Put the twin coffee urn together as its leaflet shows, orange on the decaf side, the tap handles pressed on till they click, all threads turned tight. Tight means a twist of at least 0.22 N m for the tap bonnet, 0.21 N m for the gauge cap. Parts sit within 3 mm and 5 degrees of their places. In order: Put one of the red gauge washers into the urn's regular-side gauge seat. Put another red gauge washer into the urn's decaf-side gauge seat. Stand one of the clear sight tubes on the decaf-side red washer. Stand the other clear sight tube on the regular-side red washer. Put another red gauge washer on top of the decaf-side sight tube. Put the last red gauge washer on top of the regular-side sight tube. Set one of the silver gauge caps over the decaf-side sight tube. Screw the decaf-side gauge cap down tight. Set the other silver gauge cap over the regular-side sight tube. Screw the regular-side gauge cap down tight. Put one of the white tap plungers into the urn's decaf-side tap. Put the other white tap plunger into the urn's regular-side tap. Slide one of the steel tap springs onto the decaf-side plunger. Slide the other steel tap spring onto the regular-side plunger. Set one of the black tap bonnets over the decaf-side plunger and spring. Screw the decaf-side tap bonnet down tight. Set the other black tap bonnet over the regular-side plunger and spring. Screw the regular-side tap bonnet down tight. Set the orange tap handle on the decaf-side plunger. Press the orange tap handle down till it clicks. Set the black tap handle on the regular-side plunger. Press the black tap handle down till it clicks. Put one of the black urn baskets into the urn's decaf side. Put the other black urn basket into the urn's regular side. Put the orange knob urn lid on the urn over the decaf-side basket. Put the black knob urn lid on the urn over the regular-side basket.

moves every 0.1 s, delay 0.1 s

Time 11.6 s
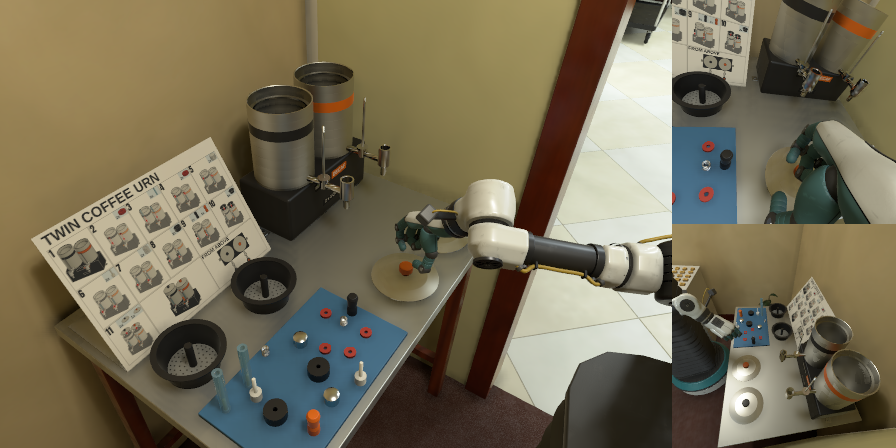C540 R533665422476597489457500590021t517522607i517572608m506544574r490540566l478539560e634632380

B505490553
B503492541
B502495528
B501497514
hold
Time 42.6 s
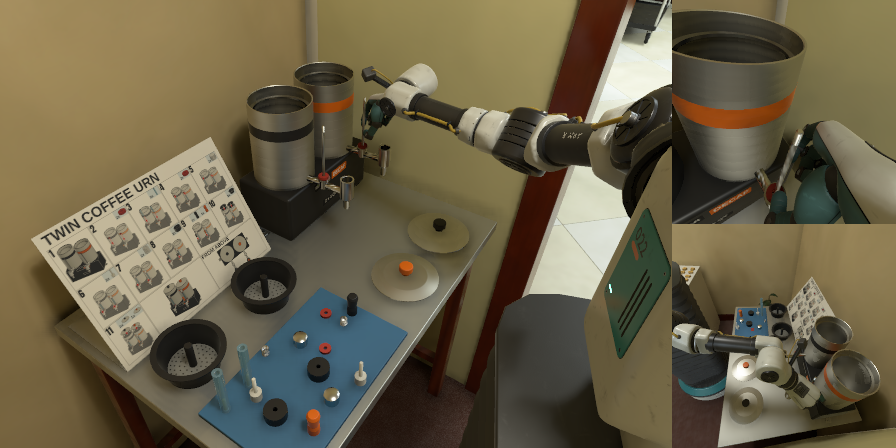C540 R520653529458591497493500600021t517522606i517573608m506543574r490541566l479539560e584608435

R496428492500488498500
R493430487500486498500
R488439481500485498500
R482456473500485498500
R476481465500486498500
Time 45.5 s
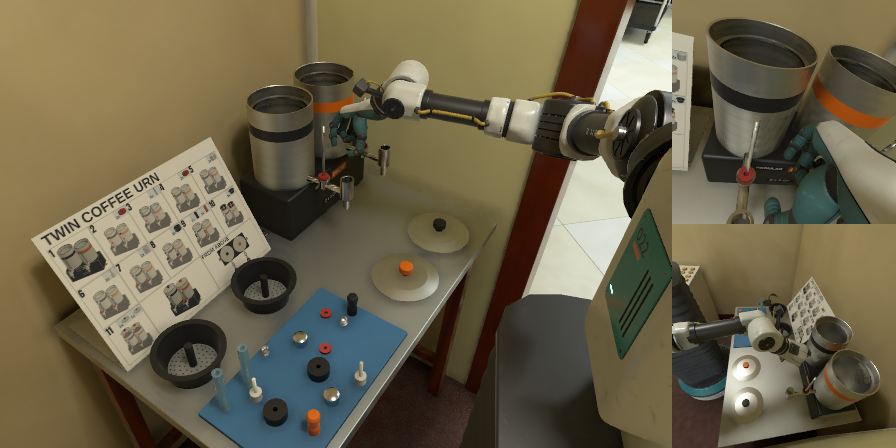C540 R506649497472594480443500582039t518512619i517587623m505546596r490541566l479539560e600603437

Rt500482502i506512500m502546520
Rt499492499i504505499m502527502
Rt498497499m500512499
Rm500508499
Ri500501500
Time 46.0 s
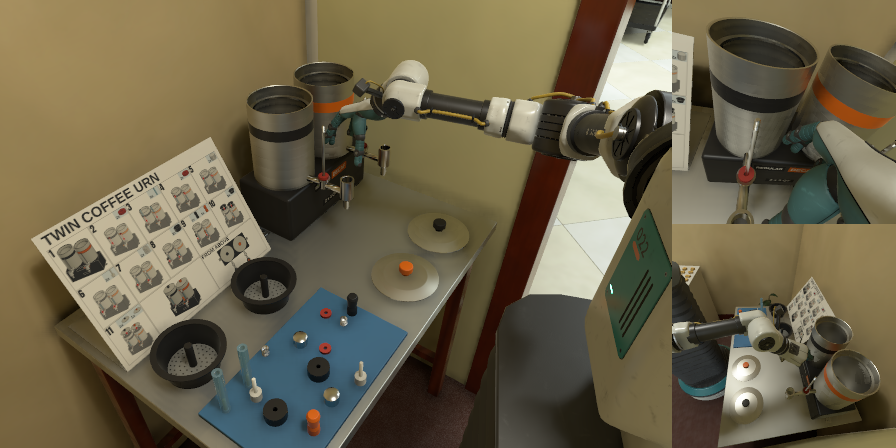C540 R506649497472594480443500582096t516489623i524605624m506604625r490541566l479539560e600603437

hold
hold
hold
R500488498t500504501i500498501m500497500
R500477498501498500500t500517501i500488501m500488500
R499458497501494499500m500487500
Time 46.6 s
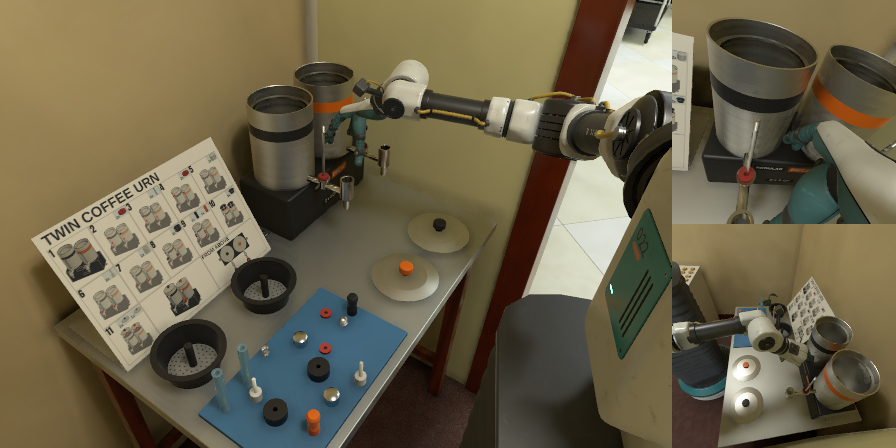C540 R506648497472594480443500582096t515489623i524606624m506606625r490541566l479539560e600602438

R498446496501490499500t499513500i500488500m500488500
R493433493502485498500t499512500i500489500m500488500
R489433488502481498500t500515500i500488500m500488500
R482445480502479498500t500516500i500488500m500488500
R475466473502479498500t500512500i500489500m500488500
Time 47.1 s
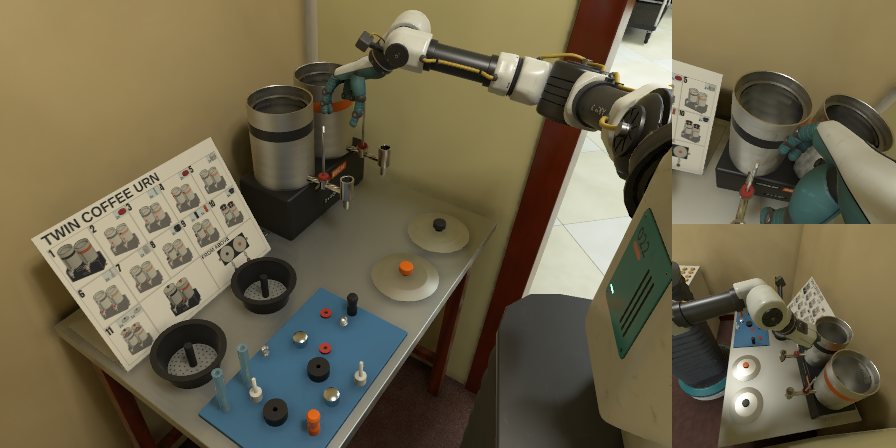C540 R504623495478595478428500570059t515512624i524586626m506586625r490541566l479539560e599589443

R467494464502477498500t500502500i500488500m500488500
R463515458503475498500t500501500i500495500m500495500
R463529451504472498500t500502500i500495500m500495500
R465531445505469498500t500504499m500499499l500500499
R469530440506467499500t501513497i499493498m500493498r500500498l500500498
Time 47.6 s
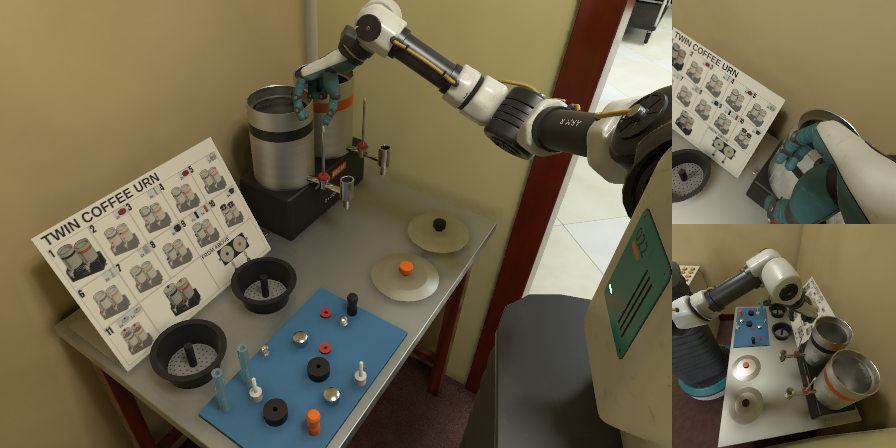C540 R490621478491597476407500536036t515522624i524572626m506573625r490541566l479539560e578602437

R472526437506466500500t501504499i500497499m500498499r500499500l500500499
R475524435506465500500t501510498i499494499m500495499r500500498l500500498
R477522435505466500500t499494502i500503501m500502502r500500501l500500501
R478521433505466501500i500503501r500500501
R479519432505466502500t499492502
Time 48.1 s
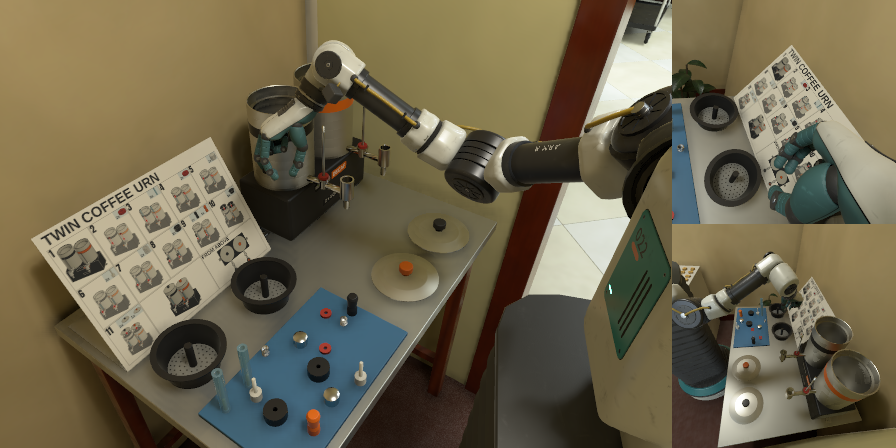C540 R476635448504599484402500480020t516532623i523566625m506567624r490540564l479539558e561615424

R480518431505467503500m500501500
R481517430504467503500
R482517431504469503500
R483517431503471503500
R483519431503473503500
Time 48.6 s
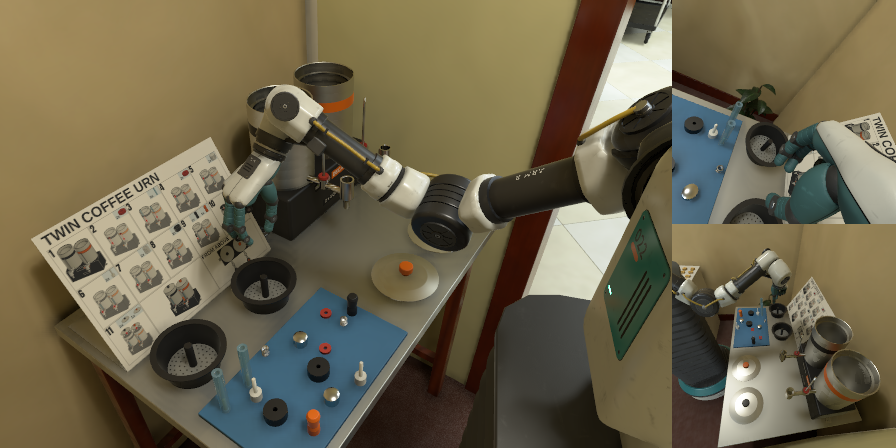C540 R466645416505600495428500431031t515524625i523570625m506570625r490540566l479539559e545623403

R483520432502475503500
R483524433502478503500
R484527435501481503500
R486531441501487502500
R488533450
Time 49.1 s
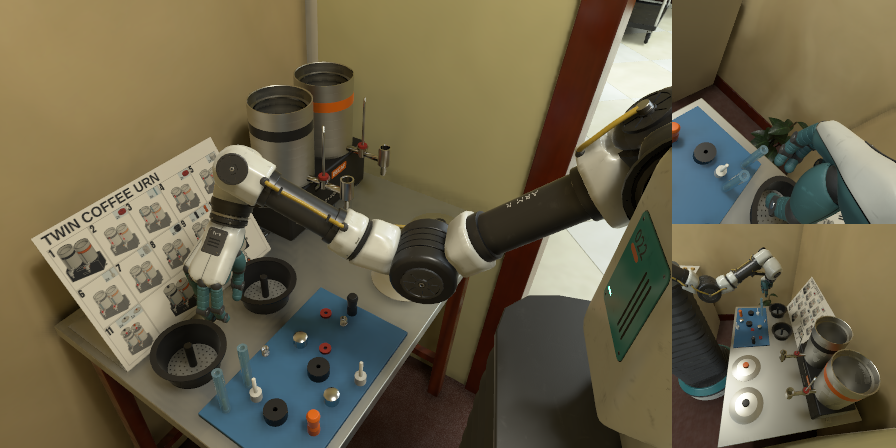C540 R457657383501600499461500408031t515524625i523570625m506570625r490540566l479539559e534625378

R492531466500498501500
R496524482
R499513494
hold
hold
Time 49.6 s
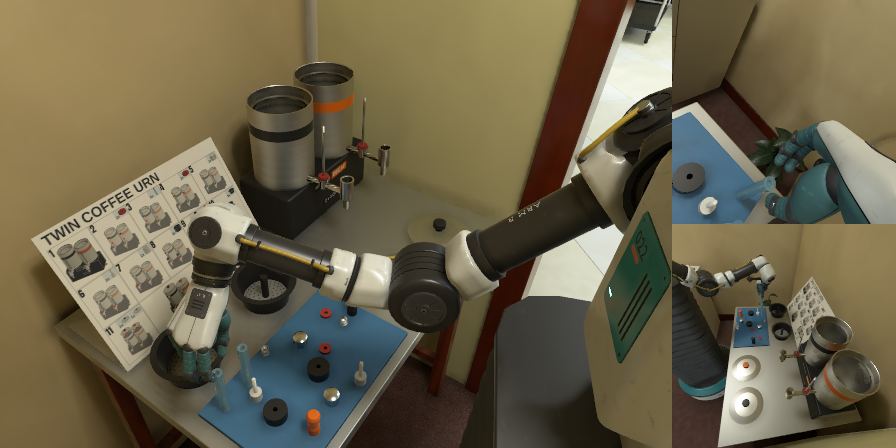C540 R454670369500600500467500406031t515524625i523570625m506570625r490540566l479539560e533625368

R501498498
hold
R501503498
R501510499
R501517500
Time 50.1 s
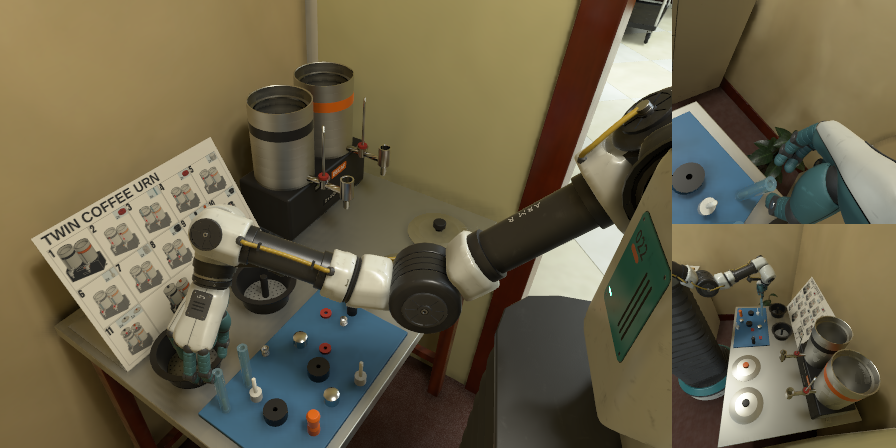C540 R453671368500600500466500406031t515524625i523570625m506570625r490540566l479539559e533625368

R501519500
R501514499
R501507499
hold
hold
